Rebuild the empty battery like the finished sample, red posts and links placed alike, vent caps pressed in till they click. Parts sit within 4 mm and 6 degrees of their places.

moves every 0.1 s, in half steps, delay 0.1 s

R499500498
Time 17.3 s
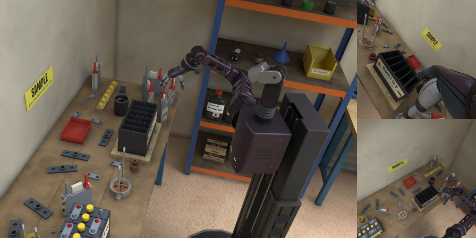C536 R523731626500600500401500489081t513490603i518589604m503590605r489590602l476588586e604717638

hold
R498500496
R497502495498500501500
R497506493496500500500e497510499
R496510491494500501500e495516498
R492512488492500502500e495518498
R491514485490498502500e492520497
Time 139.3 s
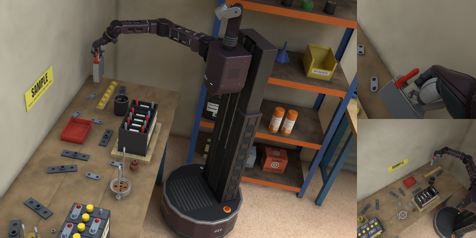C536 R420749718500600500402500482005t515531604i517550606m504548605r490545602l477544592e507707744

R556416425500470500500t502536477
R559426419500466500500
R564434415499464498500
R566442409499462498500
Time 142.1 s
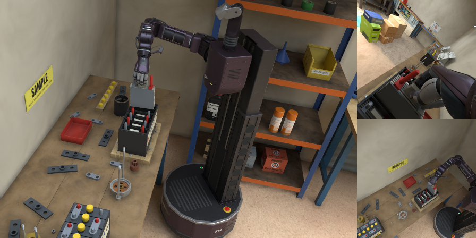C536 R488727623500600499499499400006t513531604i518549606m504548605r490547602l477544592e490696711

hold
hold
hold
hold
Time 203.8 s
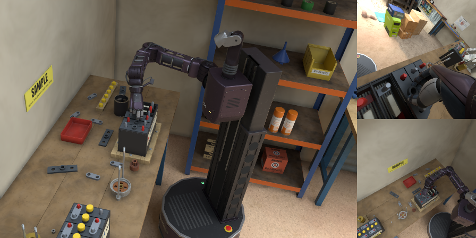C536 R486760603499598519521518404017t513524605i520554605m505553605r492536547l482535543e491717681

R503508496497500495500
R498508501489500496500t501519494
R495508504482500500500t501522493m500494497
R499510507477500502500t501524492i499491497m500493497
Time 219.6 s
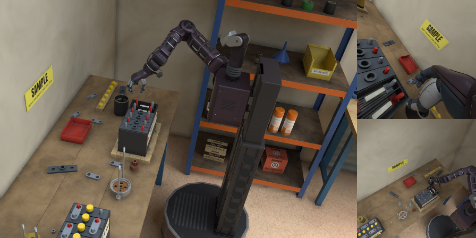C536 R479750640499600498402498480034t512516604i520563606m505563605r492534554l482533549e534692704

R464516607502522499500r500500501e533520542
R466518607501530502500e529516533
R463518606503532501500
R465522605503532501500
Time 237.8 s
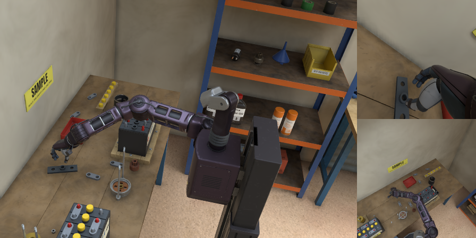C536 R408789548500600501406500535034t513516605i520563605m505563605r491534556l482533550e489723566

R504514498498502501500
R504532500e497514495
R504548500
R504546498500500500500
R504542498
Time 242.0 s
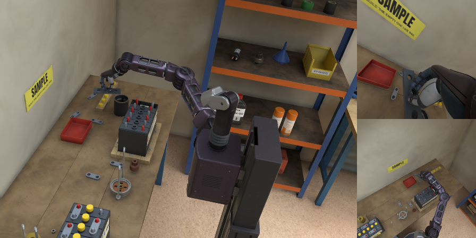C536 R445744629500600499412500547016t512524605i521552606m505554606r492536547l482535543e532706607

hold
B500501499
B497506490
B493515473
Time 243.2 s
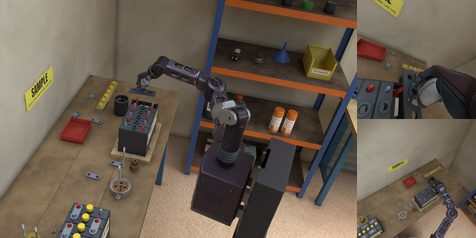C536 R488743634499600500427500568016t512524605i521552606m505554606r492536547l482535543e566706591

hold
hold
hold
Rt504523492i497489496r500501499
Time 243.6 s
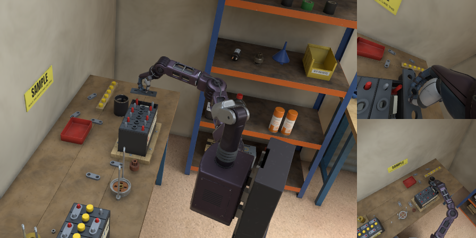C536 R488744636500600499427500568016t512524605i521552606m505554606r492536547l482535543e566706590

hold
hold
R507508492
R513518485t502520493i499490496m500491496
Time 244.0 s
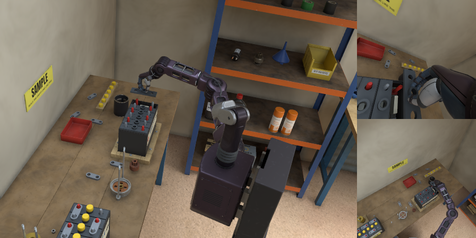C536 R488744635500600500427500568017t513524605i520552606m505554606r492536547l482535543e566706590

R513524485t501517495i499492497m500492497
R509522491
R505520496
R501516497
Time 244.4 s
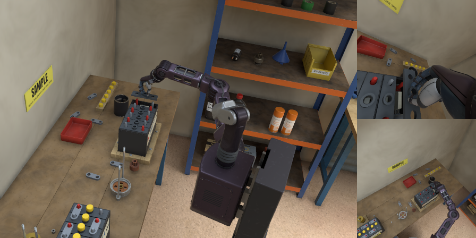C536 R490748633500600500427500568017t513524605i520552606m505554606r492536547l482535542e570708591

R500512496
R500508496
R501506497
hold
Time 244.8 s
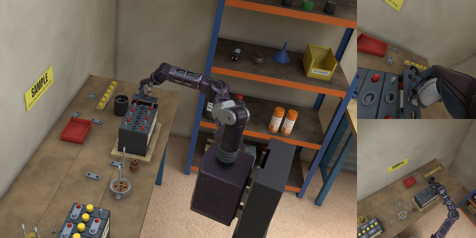C536 R491751633500600500427500568017t513524605i520553606m505554606r492536547l482535542e570709591

R501500497
hold
hold
hold
R502512504488500499500
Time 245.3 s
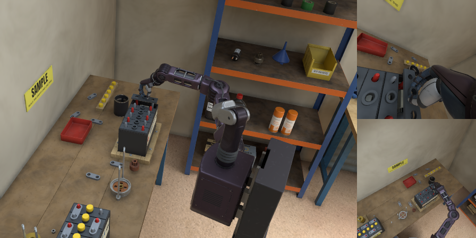C536 R491752633500600500427500568017t513524605i520553606m505554606r492536547l482535542e570709591

R504526509475502498500
R503532507473502499500
R502528504479500499500
R500522500
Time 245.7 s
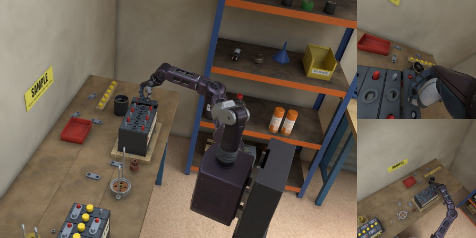C536 R491757634500599486428510568017t513524605i520553606m505554606r492536547l482535542e567711591

R499518498497500499500
R497512499
R496506502501502502500
R499502503502500504500
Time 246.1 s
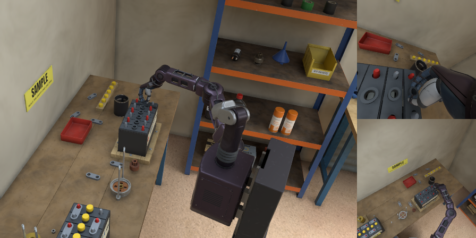C536 R491760635501599483428513568017t513524605i520552606m505554606r492536547l482535542e565713591

R502502499503500505500
R505504496511500504500t500520494m500491497
R507504492520502500500t501522493i498491497m500490496
R504504489525500497500t500520494i498492498m500491497
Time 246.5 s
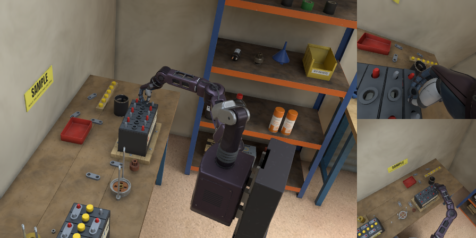C536 R491761634499599487427508568017t513523605i520552605m505553606r492536547l482535542e567713592

R499506489523500498500t501522493i498490497m500490496
R498504492517500499500t501523492i498489496m499489495
R500502496506500499500
R499502498
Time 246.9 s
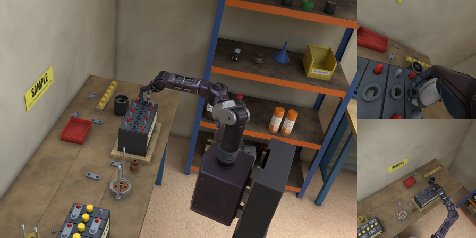C536 R491761634500600501428499569017t512524605i520552606m505554606r492536547l482535542e570713592

hold
hold
Rt501512497i499495499m500494498
Rt501500500i500500501m500499500e497492499
R501500497t500498500i500502500m500502500
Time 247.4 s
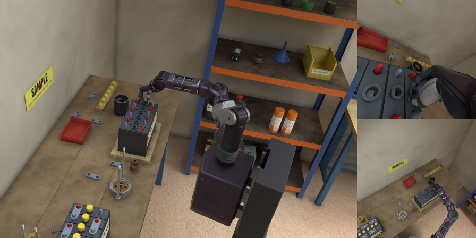C536 R491761634500600500428500569017t512524605i520553606m505554606r492536547l482535542e570713592

Rt500496500i500504500m500504500
Rt500493499i500508499m500508499r500500501l500500501
Ri499508499r500497503l501497503
Ri500504499m501504499r500499504l500499504
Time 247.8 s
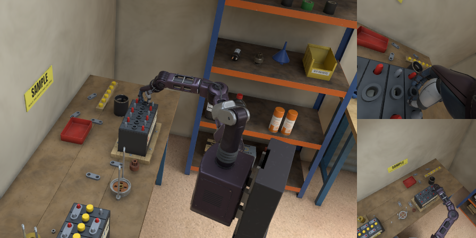C536 R491761634500600500428500569027t512519605i520558606m505559606r492536547l481535543e570712592

Ri500501500r500498506l501499505
Rm501499500l500500504
R499500498r500499504l500499503
Rt501506500i499498500m500498500
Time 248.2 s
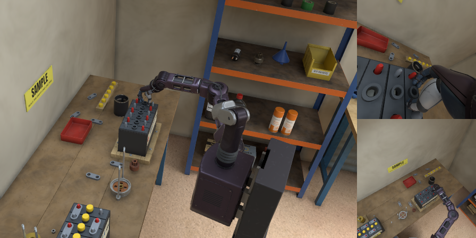C536 R491762634500600500428500569033t512516604i520561605m506562605r492534553l482533548e570712592

Rt501514498i499495499m499495499r500500499l500500499
Rt502520495i499492498m499492497r500500497
Rt501513497m500494498l501501498
Rt500506499i500497500m500498500r500500498l501501498
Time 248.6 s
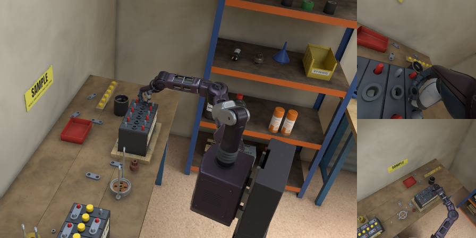C536 R491762634500600500428500569019t513525603i519556604m505556604r492534553l482533548e570712592

R499492498t500502500i500499501m500500501r500500498
R499480498t500501501i500500501m500501501r500500498l500500498
R499466498t499500500i500501500r500501498l500500498
R499454498t500501500i500499500m500499500r500501500l500500499
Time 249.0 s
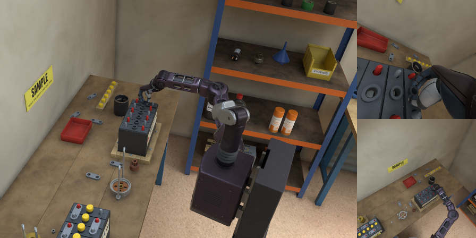C536 R491760634500600500428500569021t513524604i520557605m505558605r492534550l482534546e570712592

R496448486502496499500i500499500m500499500
R490444465500490500500t500499500i500501500m500501500r500500502l500500501
R482446438500484500500t500486500i500513500m500513500l500499502
R474452411500478500500t500474501i500525500m500525501r500500503l501498503
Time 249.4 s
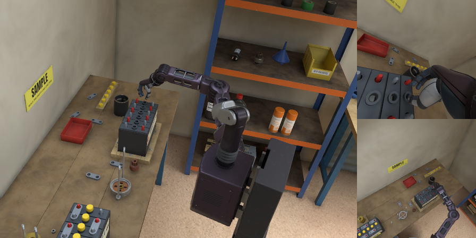C536 R489750630500600501425500566021t513524604i520557605m505558605r492534551l482534545e570709591

R465464393500476500500t500473501i500526500m500526500
R463474383500474500500t500480500l500500501e491480495
R463486383499474498500t500490499i500508499r500500502l500500501e484480494
R463496383499474498500e480482494
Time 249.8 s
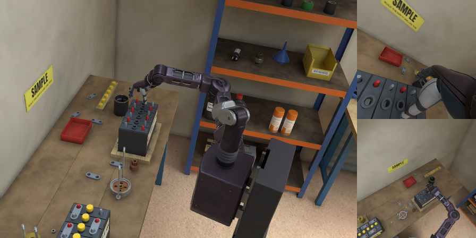C536 R483744610500600501415499553076t513495605i520584605m505584605r492534553l482532548e570706591

R462506381497474499500i500501500l500500501e471488494
R463516383498474501500l500500501e468490493
R463530385498474501500r500499501
R466544390500476500500
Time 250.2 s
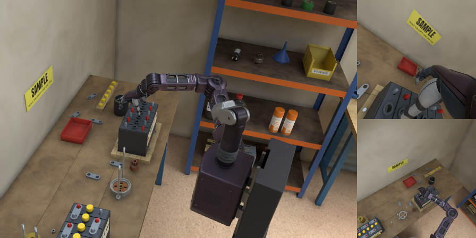C536 R476745587500600501407500538080t513493604i520586605m505585605r492534555l482532549e565702589

R468562400500478500500l500501501
R473580415498480501500
R478598435498484501500
R485608454e461538496
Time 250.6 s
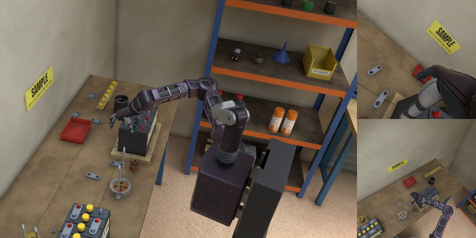C536 R470758569500600501403500524080t513493604i520586605m505586605r492533556l482533550e556704588

R491612467e465542496
R496608478e472546498
R499596487
R500578496
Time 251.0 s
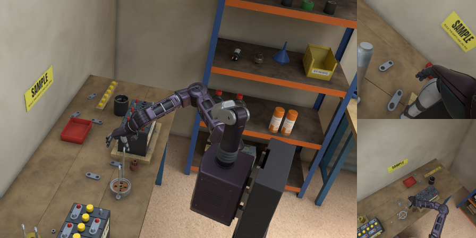C536 R468780563500600500402500521080t513493604i520586605m505586605r492533556l482533550e549713587

R501554497
R501532497
R501516497
hold
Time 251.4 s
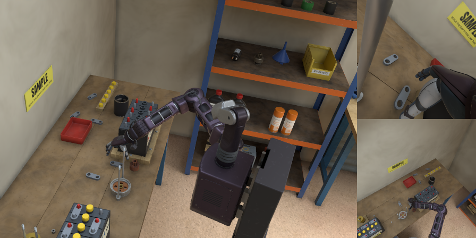C536 R468790563500600500402500522080t513493604i520586605m505586605r492533556l482533550e546720587

R501502497
hold
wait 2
R499516498
R497534499
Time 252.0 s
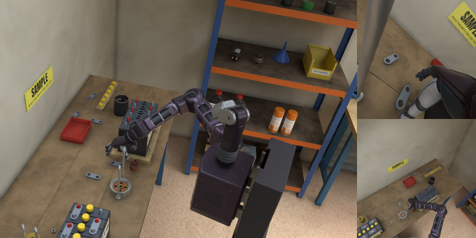C536 R468791563500600500402500522080t513493604i520586605m505586605r492533556l482533550e546720587

R496548502
R498548501
R499542498e491520495
R501532497500500500500
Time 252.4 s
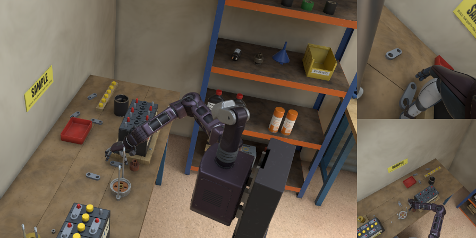C536 R467800564500600500402500522080t513493604i520586605m505586605r492533556l482533550e545725586

R501518497
hold
hold
Rt500506500i500494500m500493500
Rt500512500i500488500m500487500
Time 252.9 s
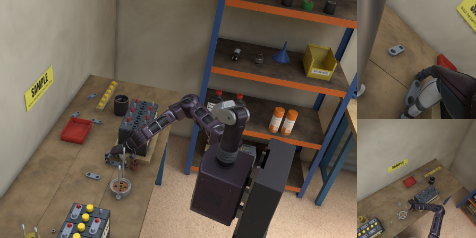C536 R467803564500600500402500522080t513493604i520586605m505586605r492533556l482533550e543727585

Rt500512500i500489500m500487500
Rt500510500i500490500m500487501
Rt500501500i500501500m500499500
Rt500512500i500496500m500494499r500501499l500500499
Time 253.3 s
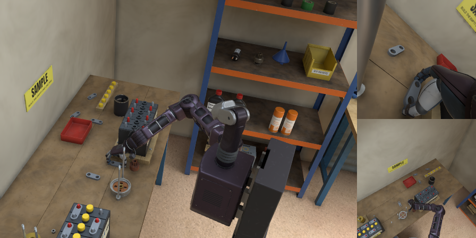C536 R467803564500600500402500522061t513502605i520575605m505576605r492533556l482533550e543727585

Rt501525498i499491500m500489498r500500497l500500498
Rt502533496i499485500m500485498l501500498
Rm500485498l501500498
R499490498t502532495i498484499m500482497r500500498l501500498
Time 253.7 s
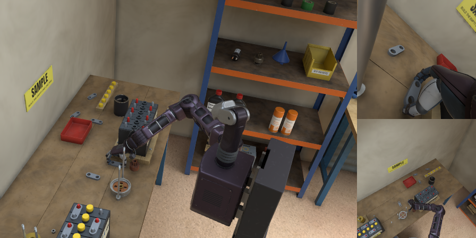C536 R467803563500600500402500522058t513504605i520574606m505575605r492534553l482533549e543727585

R499480498500498500500r500500498l500500498
R499460498500492500500r500500498l500500498
R500444496500484500500r500500498l500500498
R501424493500476500500
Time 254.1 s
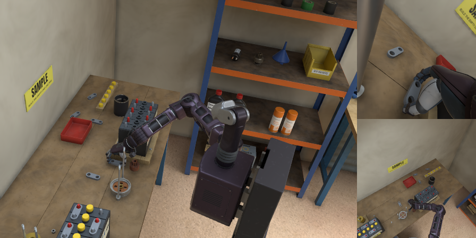C536 R467800564500600500402500520057t513505605i521573606m504575605r492533551l482533546e544725586

R499410489500470500500t501532494r499500498l500500498e518438505
R497396484500466500500e516432501
R493394475500462500500e511430495
R491394467500462500500r500501499l500501499
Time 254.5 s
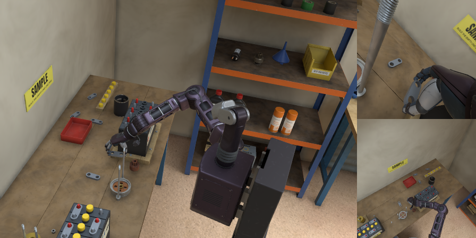C536 R467784562500600500400500501057t513505605i521573606m504575605r492533549l482533544e547714587

R488396459500462500500
R487402449500464500500
R484408441500468500500
R482414433500480500500t501531495m502482497r500501499l500501499
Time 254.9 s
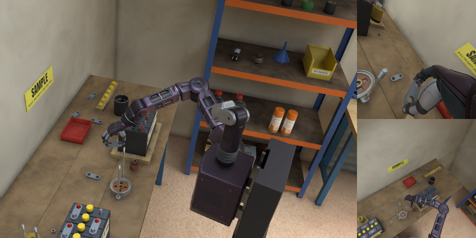C536 R465764555500600500403500476057t513505605i521573606m504575605r492534548l482534544e548704585

R480420430e471454472
R480436430
R483454440
R490476460r500501499
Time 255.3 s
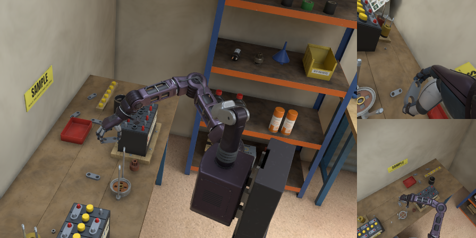C536 R461749542500600500405500468057t513505605i521573606m505575605r492535547l482535543e542696580

hold
hold
hold
hold
